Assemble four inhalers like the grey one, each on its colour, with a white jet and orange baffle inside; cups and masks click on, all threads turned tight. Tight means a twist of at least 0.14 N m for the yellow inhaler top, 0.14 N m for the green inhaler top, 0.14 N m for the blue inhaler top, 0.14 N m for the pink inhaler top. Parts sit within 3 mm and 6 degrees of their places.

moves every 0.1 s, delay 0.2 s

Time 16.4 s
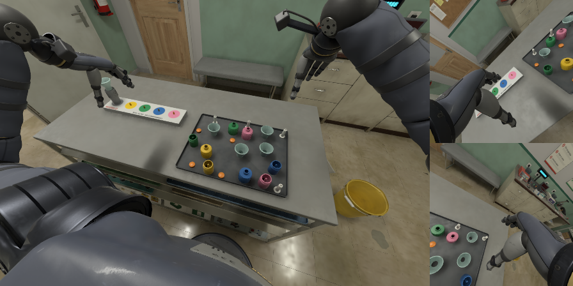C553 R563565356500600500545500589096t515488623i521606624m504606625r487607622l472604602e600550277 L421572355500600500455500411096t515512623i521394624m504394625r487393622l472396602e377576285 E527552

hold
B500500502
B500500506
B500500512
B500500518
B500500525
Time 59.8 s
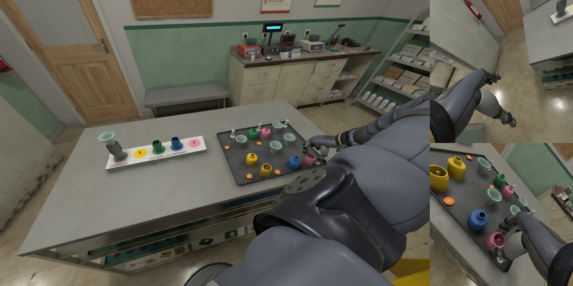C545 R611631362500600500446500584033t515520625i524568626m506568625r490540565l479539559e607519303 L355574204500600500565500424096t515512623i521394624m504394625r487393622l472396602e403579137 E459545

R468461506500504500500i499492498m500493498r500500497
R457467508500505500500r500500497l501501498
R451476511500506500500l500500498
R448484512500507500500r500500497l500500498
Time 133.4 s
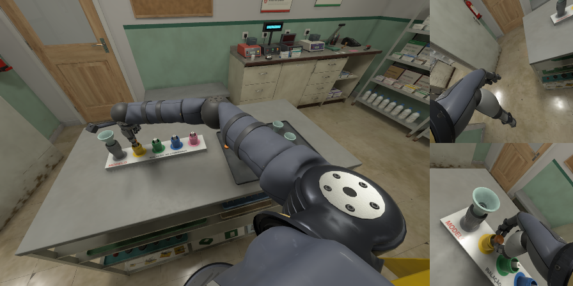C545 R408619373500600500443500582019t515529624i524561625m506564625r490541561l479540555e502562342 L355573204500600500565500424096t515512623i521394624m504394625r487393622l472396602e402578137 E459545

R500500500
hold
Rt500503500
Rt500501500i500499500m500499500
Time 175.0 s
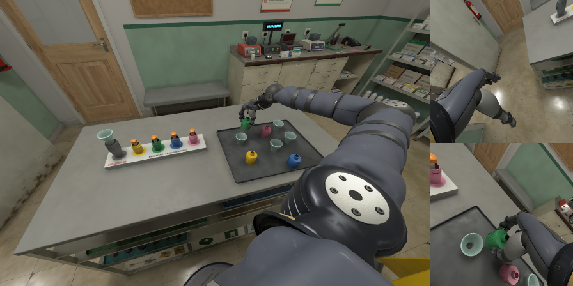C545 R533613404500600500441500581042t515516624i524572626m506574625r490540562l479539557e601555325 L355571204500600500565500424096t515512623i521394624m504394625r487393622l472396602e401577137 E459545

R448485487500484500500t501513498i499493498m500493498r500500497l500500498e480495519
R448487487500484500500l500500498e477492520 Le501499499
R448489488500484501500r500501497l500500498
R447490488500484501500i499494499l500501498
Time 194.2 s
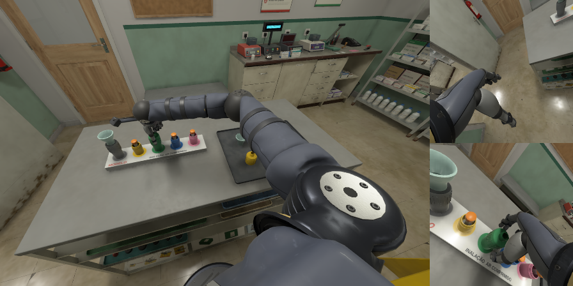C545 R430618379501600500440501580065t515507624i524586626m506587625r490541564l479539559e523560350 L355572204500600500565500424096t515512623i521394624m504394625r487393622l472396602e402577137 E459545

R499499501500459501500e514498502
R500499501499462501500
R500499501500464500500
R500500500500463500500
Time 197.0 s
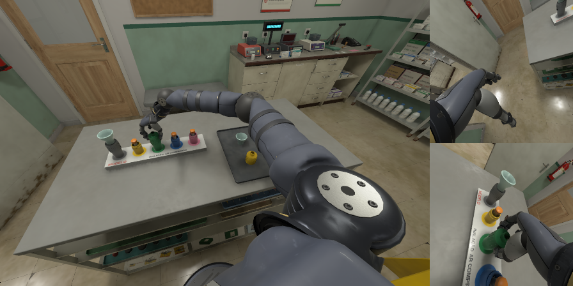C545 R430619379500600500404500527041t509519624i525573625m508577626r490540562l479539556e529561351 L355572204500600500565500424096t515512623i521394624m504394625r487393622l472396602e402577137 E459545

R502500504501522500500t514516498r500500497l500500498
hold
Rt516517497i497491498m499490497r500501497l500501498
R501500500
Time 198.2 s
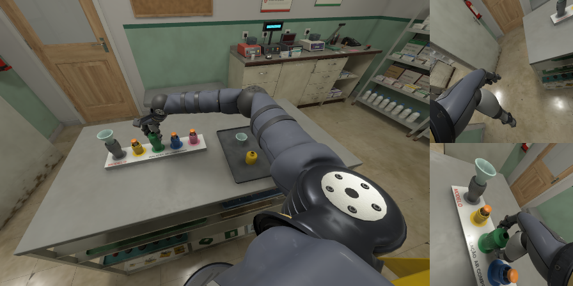C545 R431616380500600500416500555048t507516624i526579626m507580626r490540559l478540553e530558351 L355572204500600500565500424096t515512623i521394624m504394625r487393622l472396602e402577137 E459545

R540475508500504500500t506488500i498513499m499510499r500499504
R551482511500505500500i499505500r500500502l501500502
R554489512500506500500t503498500i499498500r500500502
R555496512500506500500r500500502e548497494
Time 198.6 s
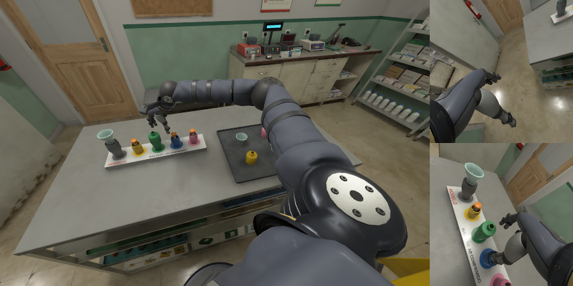C545 R448605384500600500420500560076t513502624i524594625m506592625r490540563l479539556e544552352 L355571204500600500565500424096t515512623i521394624m504394625r487393622l472396602e401577137 E459545

R554498512500505500500l500500502e547497491
R555500512499505499500r500500502
R555501512499506499500l500500502
R555503512500506500500
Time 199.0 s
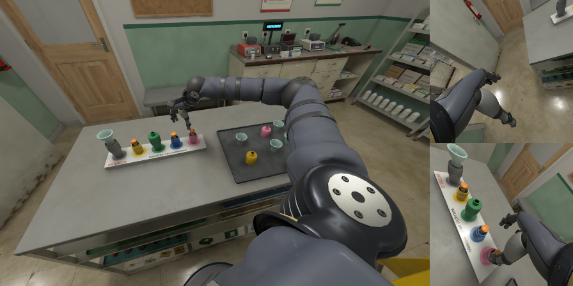C545 R469605388500600500425500566075t515502624i524592625m506592625r491540565l479539558e565552348 L355572204500600500565500424096t515512623i521394624m504394625r487393622l472396602e402577137 E459545

R555504513500506500500l500500501
R555504512500506499500
R555505512500506499500
R554506512500505500500
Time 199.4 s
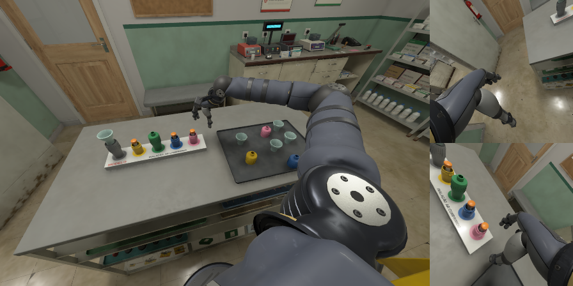C545 R493606393500600500431500573075t515502624i524592625m506592625r491540566l479539559e582553340 L355571204500600500565500424096t515512623i521394624m504394625r487393622l472396602e401577137 E459545

R554507512499505500500
R555507512499506500500
R555508512500506500500
R554508512500506500500
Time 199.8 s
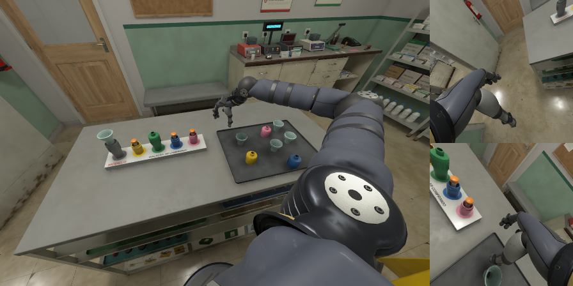C545 R516609398500600500438500578075t515502624i524592625m506592625r491540566l479539559e595554331 L355572204500600500565500424096t515512623i521394624m504394625r487393622l472396602e402577137 E459545

R554509512500506500500
R554510512500506499500
R554511512500505499500e514502483
R554512512500505500500e512504485 Le499501501
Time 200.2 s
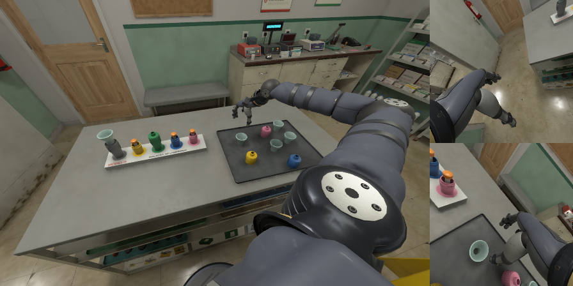C545 R540613403500600500445500583075t515502624i524592625m506592625r491540566l479539559e603554322 L355572204500600500565500424096t515512623i521394624m504394625r487393622l472396602e402577137 E459545

R553512512500506500500
R549513511500506500500
R544515509500505500500
R532513507
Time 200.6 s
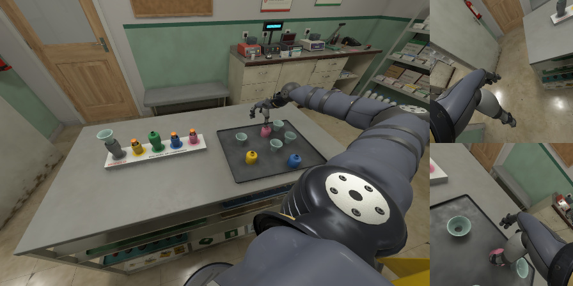C545 R562618408500600500452500587075t515502624i524592625m506592625r491540566l479539559e607555317 L355571204500600500565500424096t515512623i521394624m504394625r487393622l472396602e401577137 E459545

R519511505501502499500
R508506502
R502502500
hold
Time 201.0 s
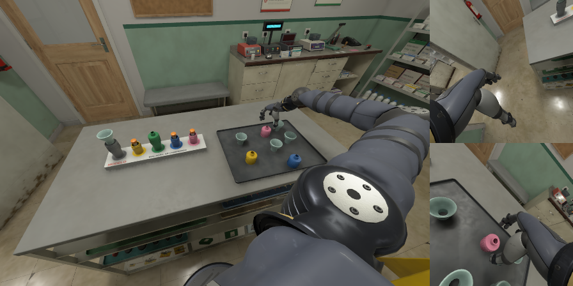C545 R572623410500600500455500589075t515502624i524592625m506592625r491540566l479539559e608555316 L355571204500600500565500424096t515512623i521394624m504394625r487393622l472396602e401577137 E459545

hold
R500500500
hold
hold
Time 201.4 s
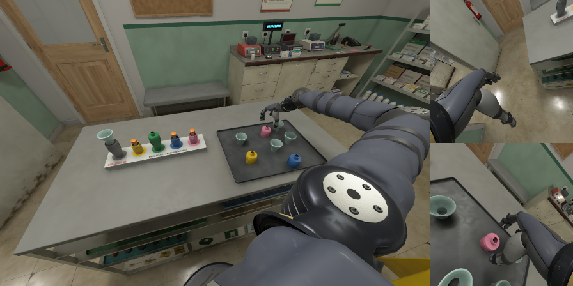C545 R572623410500600500455500589075t515502624i524592625m506592625r491540566l479539559e608555316 L355571204500600500565500424096t515512623i521394624m504394625r487393622l472396602e401577137 E459545

hold
hold
R499500499
hold
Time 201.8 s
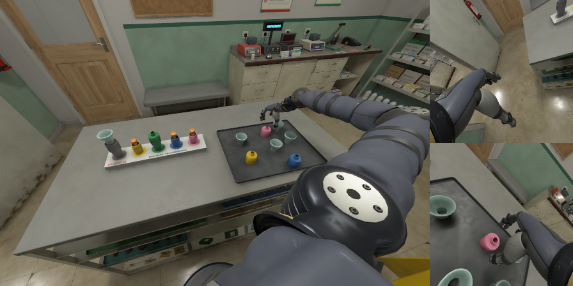C545 R572623410500600500455500589075t515502624i524592625m506592625r491540566l479539559e608555316 L355571204500600500565500424096t515512623i521394624m504394625r487393622l472396602e401577137 E459545

hold
hold
R500510500t500507500i500494500m500495500
R500520500
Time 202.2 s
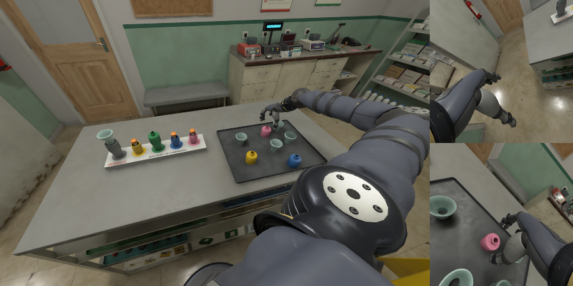C545 R572623410500600500455500589075t515502624i524592625m506592625r491540566l479539559e608555316 L355571204500600500565500424096t515512623i521394624m504394625r487393622l472396602e401577137 E459545

R500523500t500507500i500494500m500495500 L500500500
R500521500t500506500i500494500m500495500
R500517500t500505500i500494500m500495500
R500512500t500505500i500494500m500495500
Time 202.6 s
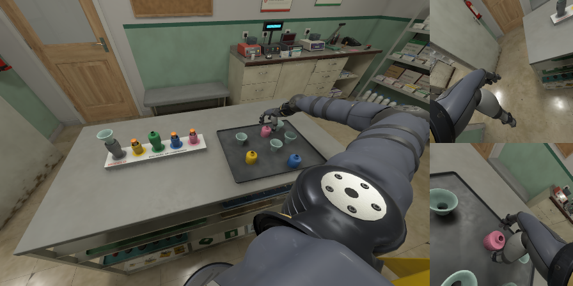C545 R572631410500600500455500589061t515510624i524585625m506586625r491540566l479539559e606555318 L355571204500600500565500424096t515512623i521394624m504394625r487393622l472396602e401577137 E459545

R500507500t500504500i500495500m500495500
Rt500504500i500495500m500495500
Rt500504500i500495500m500495500
Ri500495500m500495500
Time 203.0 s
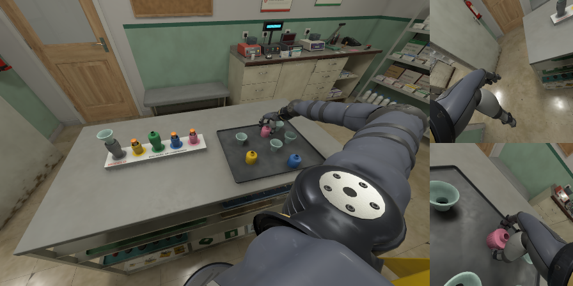C545 R572635410500600500455500589049t515515624i524578625m506580625r491540566l479539559e605555320 L355571204500600500565500424096t515512623i521394624m504394625r487393622l472396602e401577137 E459545

Rt500504500i500495500m500495500
Rt500499500i500501500m500495500
Rt501502500i500499500m500499500
Rt501509499i499497499m500498499r500501499l500500499
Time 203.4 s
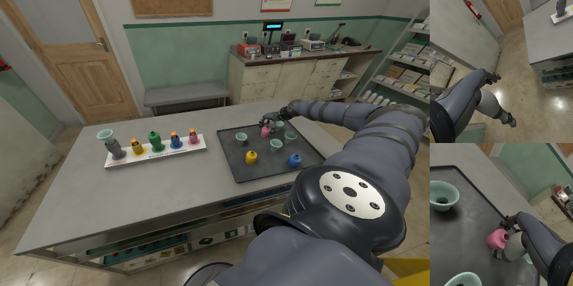C545 R572635410500600500455500589045t515515624i524575625m506575625r491540566l479539559e605555320 L355571204500600500565500424096t515512623i521394624m504394625r487393622l472396602e401577137 E459545

R499498499t501515498i499493499m500496498r500500497l501500497
R491488498500497500500t501515498m500494498
R481477496500494500500t501515498i499492499m500493498r500500497
R467473494500490500500r500500497l500500498
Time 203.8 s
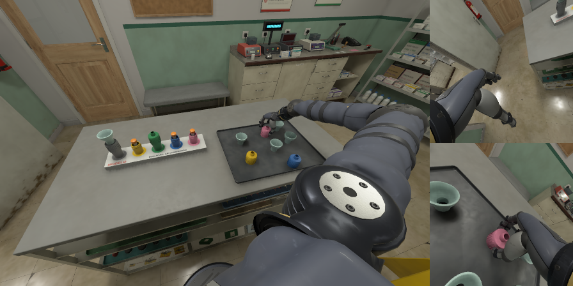C545 R570633410500600500453500588042t515517624i524575625m506575625r491540563l479539557e606555319 L355571204500600500565500424096t515512623i521394624m504394625r487393622l472396602e401577137 E459545

R456474492500486500500l500500498
R449476491499484500500r499500497l500500498
R447479490499484500500r499500497l500501498
R447482490500483500500
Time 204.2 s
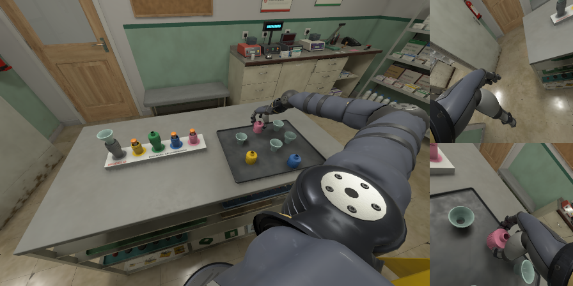C545 R550621406500600500435500576042t515518624i524574625m506575625r490540560l479540554e605555320 L355571204500600500565500424096t515512623i521394624m504394625r487393622l472396602e401577137 E459545

R447484489500483500500t500514498r500501498l500501498
R446485489500483501500
R446486490500483501500
R445487490500483500500r500501499l500501499e476496522
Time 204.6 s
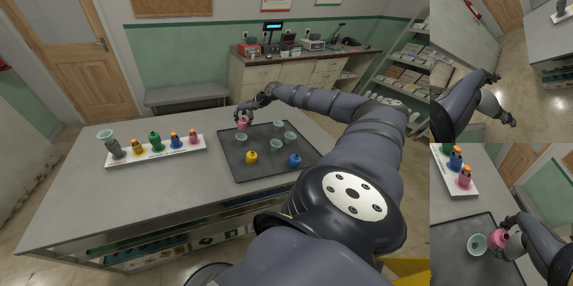C545 R527614402500600500418500558042t514518624i524574625m506575625r490541558l478541552e598555327 L355571204500600500565500424096t515512623i521394624m504394625r487393622l472396602e401577137 E459545

R446488489500483500500e473494523 Le501498499
R446489489500483501500
R446490490500484500500t502514498m500493499r500501499
R445491490499483500500
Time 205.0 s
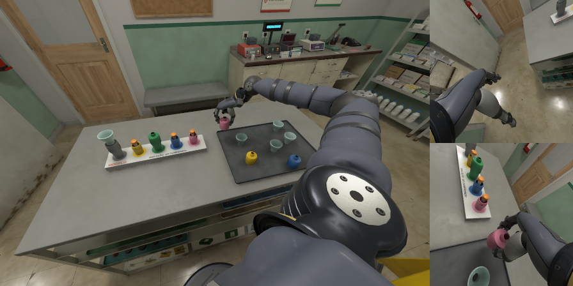C545 R507610398500600500408500538042t514518624i524574625m506575625r490541557l478542552e587553337 L355572204500600500565500424096t515512623i521394624m504394625r487393622l472396602e402577137 E459545

R445493489499483500500
R448495490500484501500e460497518
R454498491501486501500
R468501494500490500500
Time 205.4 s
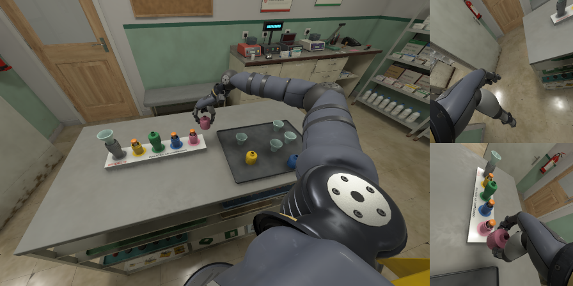C545 R483607393500600499401500514042t515517624i524574625m506575625r490542556l478542551e571552346 L355572204500600500565500424096t515512623i521394624m504394625r487393622l472396602e402577137 E459545

R482504496500494500500
R491504498
R496502499500499501500
hold
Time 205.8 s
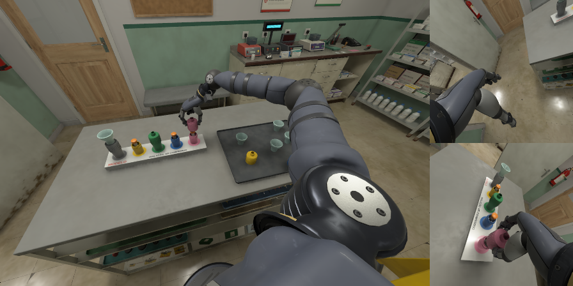C545 R473608391500600500400500503042t515517624i524574625m506575625r490542556l478542551e562553349 L355571204500600500565500424096t515512623i521394624m504394625r487393622l472396602e402577137 E459545

hold
R500500500
hold
hold
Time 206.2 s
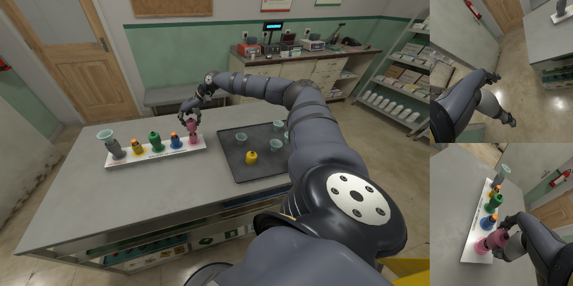C545 R473608391499600500400500503042t515517624i524574625m506575625r490542556l478542551e562553349 L355571204500600500565500424096t515512623i521394624m504394625r487393622l472396602e402577137 E459545

hold
hold
R501504499
R501508498501500500500
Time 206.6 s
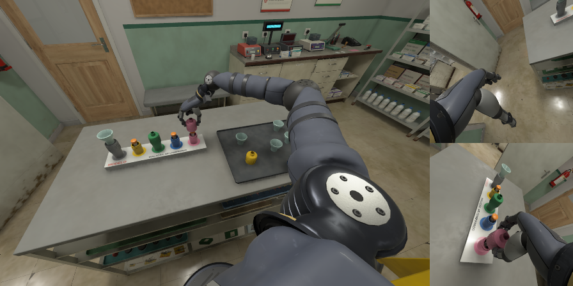C545 R473608391499600500400499503042t515517624i524574625m506575625r490542556l478542551e562553349 L355571204500600500565500424096t515512623i521394624m504394625r487393622l472396602e402577137 E459545

R501512498
R501513499
R500513500
R500510500
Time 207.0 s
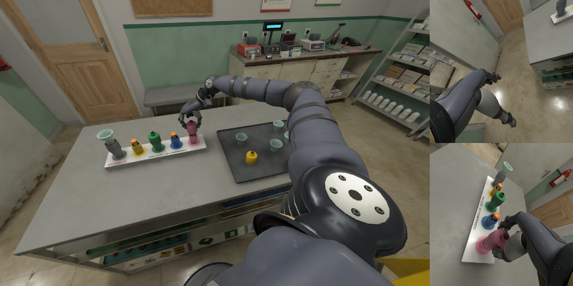C545 R473613391500600500400500503042t515517624i524574625m506575625r490542556l478542551e563555349 L355571204500600500565500424096t515512623i521394624m504394625r487393622l472396602e402577137 E459545

R500507500
R500505500
R500503499
R500502499500502500500e501495500
